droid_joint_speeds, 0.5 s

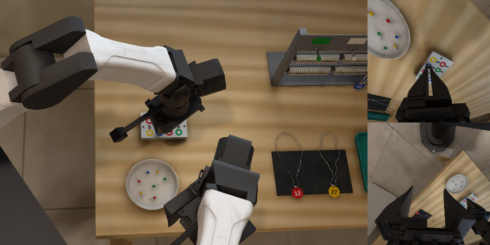R joints 36 26 83 71 90 35, 327 -72 170, -1 -1 -100, -2 100 -1, 75. L joints 18 44 87 42 93 20, 453 162 27, 13 0 -99, -3 100 0, 5. Camera 123 -159 1160, 31 25 -92, 79 -60 11

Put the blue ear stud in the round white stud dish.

[0.00, 0.00, 0.00, 0.00, 0.00, 0.00, 0.00, 0.10, 0.03, -0.31, 0.47, -0.04, 0.13, 0.96]
